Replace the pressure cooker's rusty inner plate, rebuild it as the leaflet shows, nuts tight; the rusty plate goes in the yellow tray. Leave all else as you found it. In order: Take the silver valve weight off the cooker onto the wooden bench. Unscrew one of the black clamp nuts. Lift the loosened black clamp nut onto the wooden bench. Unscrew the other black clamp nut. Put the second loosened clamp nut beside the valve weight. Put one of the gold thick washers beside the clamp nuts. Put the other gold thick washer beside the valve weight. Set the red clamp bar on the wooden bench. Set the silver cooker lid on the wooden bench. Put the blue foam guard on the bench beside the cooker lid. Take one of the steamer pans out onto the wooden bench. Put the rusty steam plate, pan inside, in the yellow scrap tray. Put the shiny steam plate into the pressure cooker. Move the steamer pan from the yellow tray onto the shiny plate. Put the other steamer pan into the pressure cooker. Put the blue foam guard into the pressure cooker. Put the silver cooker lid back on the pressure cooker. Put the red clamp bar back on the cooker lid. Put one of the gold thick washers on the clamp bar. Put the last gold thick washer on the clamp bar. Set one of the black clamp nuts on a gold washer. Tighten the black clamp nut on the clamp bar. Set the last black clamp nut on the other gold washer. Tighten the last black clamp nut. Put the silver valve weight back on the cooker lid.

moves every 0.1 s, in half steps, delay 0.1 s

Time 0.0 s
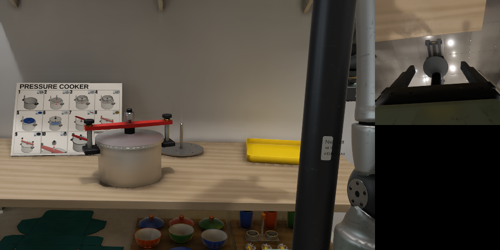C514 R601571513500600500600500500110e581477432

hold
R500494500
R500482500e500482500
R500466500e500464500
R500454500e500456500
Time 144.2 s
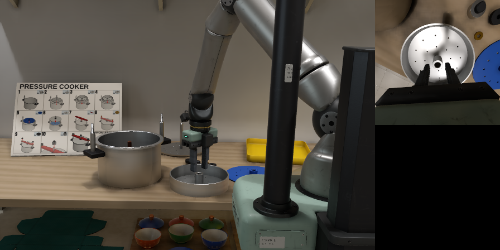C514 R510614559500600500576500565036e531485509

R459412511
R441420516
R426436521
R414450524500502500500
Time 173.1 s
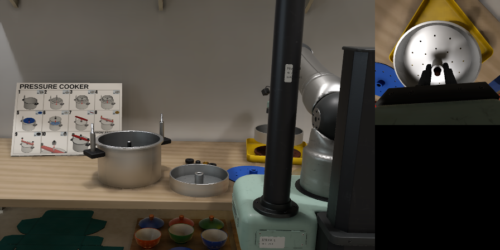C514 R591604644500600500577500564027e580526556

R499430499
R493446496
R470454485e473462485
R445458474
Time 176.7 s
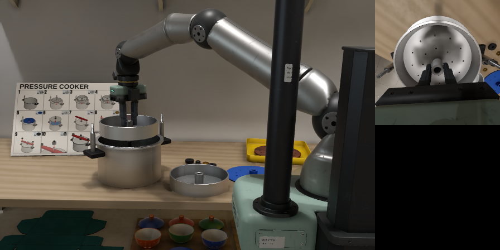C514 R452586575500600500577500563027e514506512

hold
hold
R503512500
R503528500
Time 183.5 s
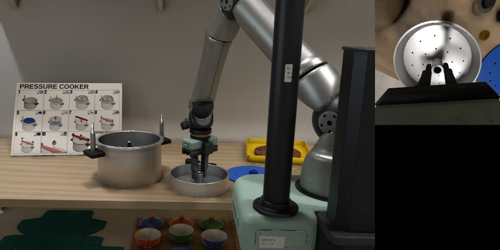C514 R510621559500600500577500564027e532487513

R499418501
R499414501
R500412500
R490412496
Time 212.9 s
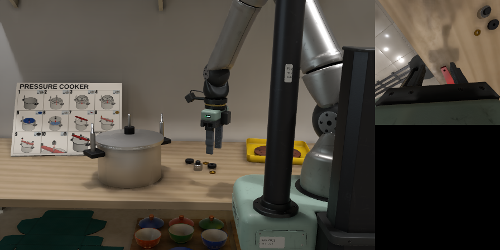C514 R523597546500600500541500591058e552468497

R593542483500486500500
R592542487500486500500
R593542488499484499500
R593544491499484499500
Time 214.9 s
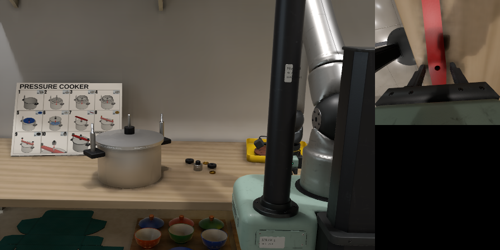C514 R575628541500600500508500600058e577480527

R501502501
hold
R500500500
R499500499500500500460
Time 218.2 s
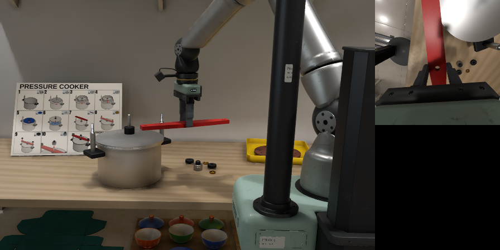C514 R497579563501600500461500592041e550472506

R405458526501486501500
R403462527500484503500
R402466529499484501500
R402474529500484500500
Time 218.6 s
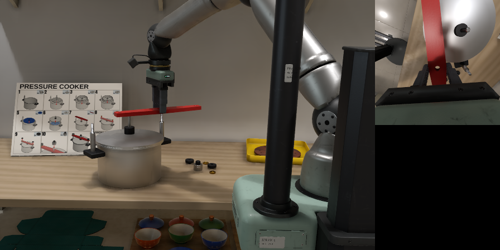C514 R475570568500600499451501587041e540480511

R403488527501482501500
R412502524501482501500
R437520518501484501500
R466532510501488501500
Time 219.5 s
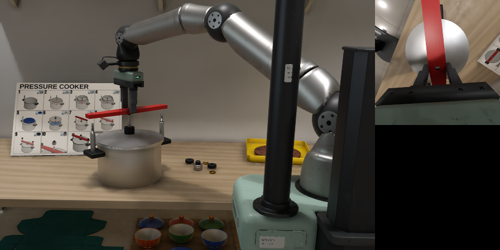C514 R453573575500600500437500577041e523502520

R500508500
R501518499
R501522499
R500522500
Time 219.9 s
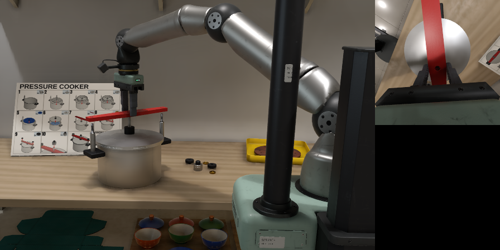C514 R453576575500600500437500578041e523502520

R500526500
R500530500
R500528500
R500526500
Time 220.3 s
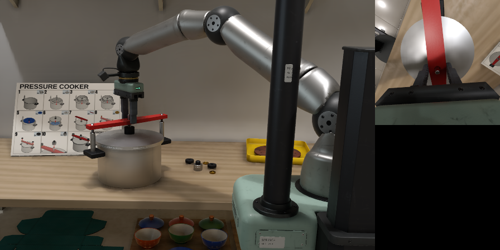C514 R453582575500600500437500578041e523504521

R500516500
hold
hold
R500490500
R500478500
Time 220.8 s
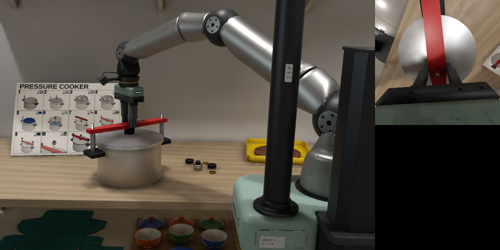C514 R453585575500600500437500578041e522505521

R500468500
R500468500
R500468500
R500468500
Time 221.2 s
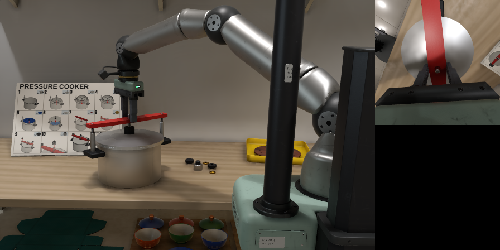C514 R453580575500600500437500578041e523503520

R499468499
R499472499
R501484499
hold
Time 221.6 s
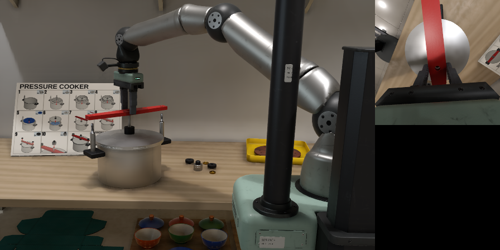C514 R452573575500600500437500578041e523502520

R500498500
hold
hold
hold
R500506500
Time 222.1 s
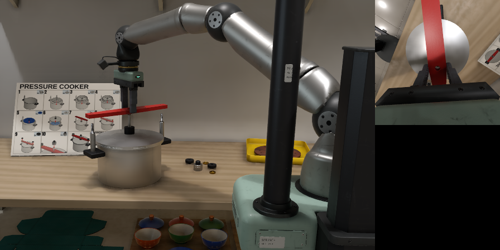C514 R453573574500600500437500578041e524502520

R500516503
R500520503
R500518500
R501516499
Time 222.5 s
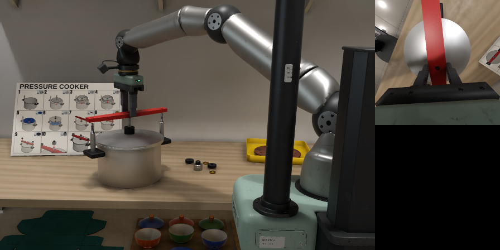C514 R453576575500600500437500578041e523503520

R501518499
R500524500
R500528500
R500524500
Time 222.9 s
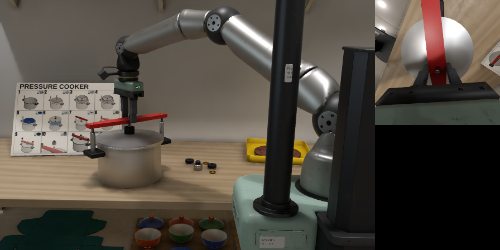C514 R453582575500600500437500578041e523504521

R500518500
R500510500
hold
hold
R500498500
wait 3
R500500500500500500517
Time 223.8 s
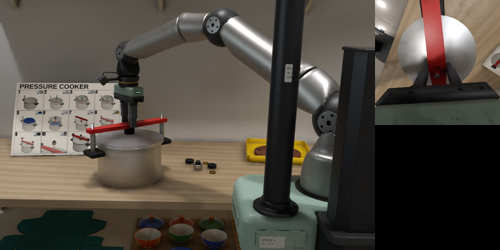C514 R453585575500600500437500578041e522505521

hold
hold
hold
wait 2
R501476501500504500500
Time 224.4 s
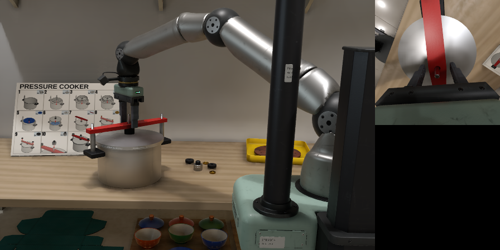C514 R452585575500600500437500578058e522505521

R507454504500510500479
R529442516500528500500
R552446529500546500500
R571458541500552500500
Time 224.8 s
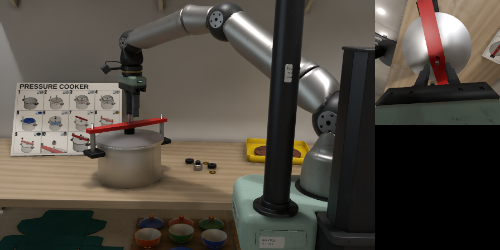C514 R457575577500600500450500586037e525501520

R581472548500554500500
R587488551500554500500
R589498551500552500500
R588508552499550499500
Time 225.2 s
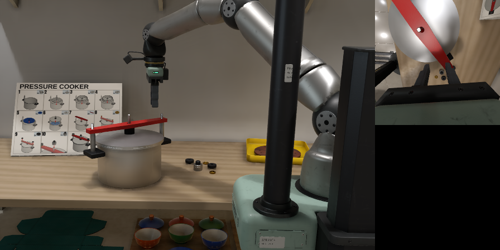C514 R475570588500600500488500599037e533494522

R588518552499548499500
R584528551500548500500
R581536548500546500500
R578546545500544500500
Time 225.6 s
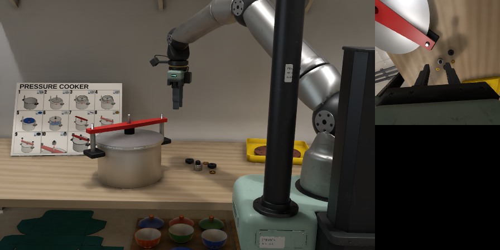C514 R494575599500600500526500597037e541492525

R572556543500544500500
R566566537500542500500
R558574535500538500500
R549582529500534500500
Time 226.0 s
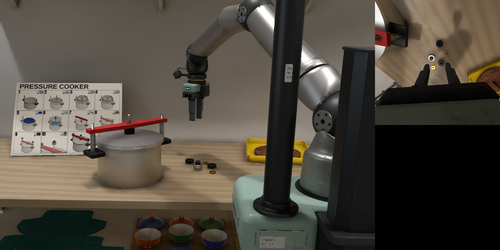C514 R509588608500600499556500583037e545496531

R540590524500530500500e494542527
R529596516501526499500e490544526
R517594511501520499500e491546524
R511576505501514501500
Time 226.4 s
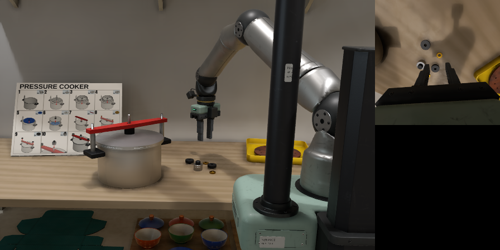C514 R517608613500600499573500569037e544505538

R506554503501508501500
R500526500500504500500
hold
hold
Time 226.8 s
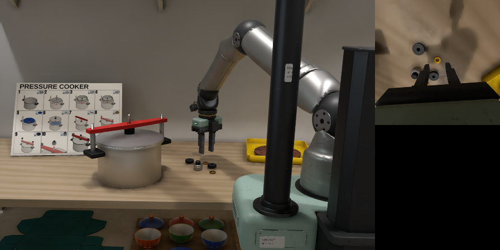C514 R518618614500600500576500565037e543511541

hold
R500500500
hold
R500514500
R500536500
R500550500
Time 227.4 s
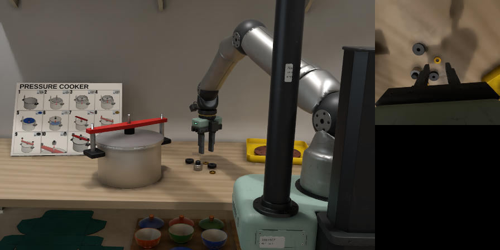C514 R518619614500600500576500565037e543512541

R500548500
R500534500
R500516500
R500504500
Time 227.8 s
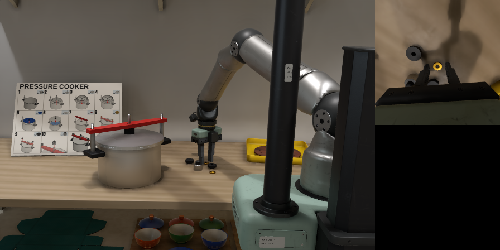C514 R518629613500600499576500565037e542518544

hold
R500500500500500500476
R500500500
hold
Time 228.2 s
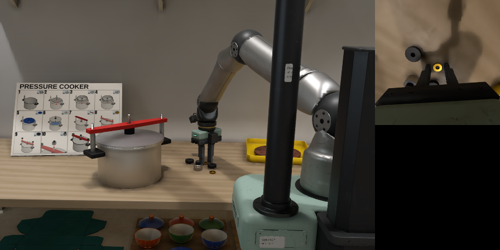C514 R518629613500600500576500565020e542518544

hold
hold
R500500500500500500492
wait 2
R500468500
R499436499
R494410497
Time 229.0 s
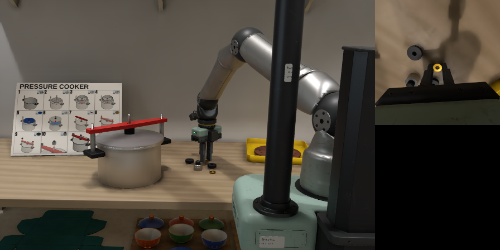C514 R518625614500600500576500565020e543517543

R489402495
R483396492
R476396488
R467400486
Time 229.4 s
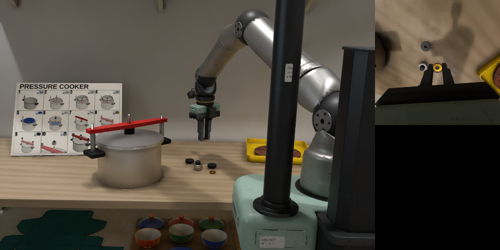C514 R515603612500600500576500565020e544505538

R457406482
R445414476
R435422472500502500500
R427434467e468490470
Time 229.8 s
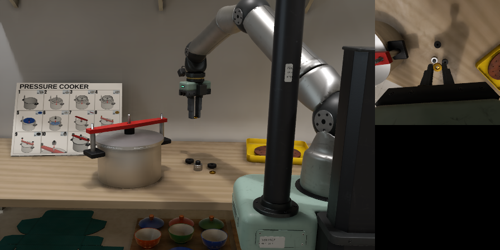C514 R505583607500600500576500564020e542497531

R418446465
R411468461
R411488461
R430512470
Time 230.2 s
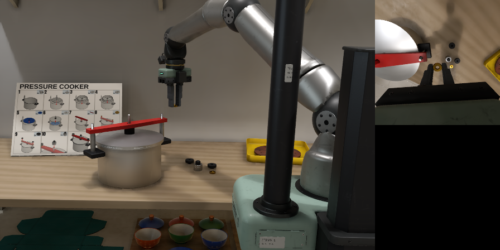C514 R486573599500600500577500564020e535496525

R455526480
R483522492
R494506497
hold
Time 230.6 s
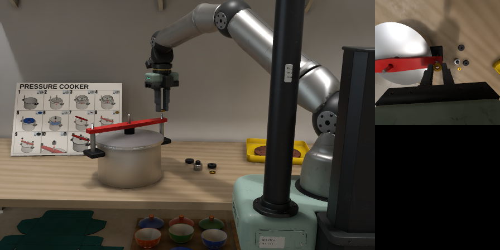C514 R478576595500600500577500564020e530499523

hold
R501508501
R501516501
R500518500
R500518500
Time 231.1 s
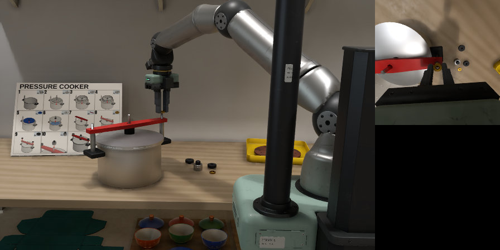C514 R478578596500600500577500564020e529500524

R500520500
R500520500
R500512500
hold
